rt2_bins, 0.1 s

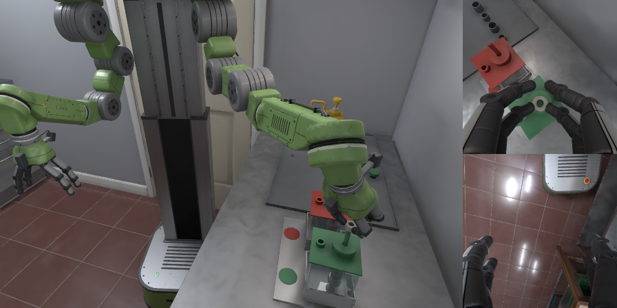R 374 -266 972, 0 0 -100, 0 100 0, 126, tips 18 -74 147, 18 74 147, -18 74 147, -18 -74 147. L 540 528 1038, -30 40 -87, 81 58 -2, 11, tips 19 14 147, 18 -14 147, -18 -15 147, -18 16 147. Base. Camera 974 294 1454, -85 -5 -52, -5 100 -1

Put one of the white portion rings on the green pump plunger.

0 128 128 128 128 128 128 0 128 128 128 128 128 128 128 128 128 128 128 128 128 128 126 128 128 128 233 128 128 128 128 128 128 128 128 127 128 127 128 128 128 128
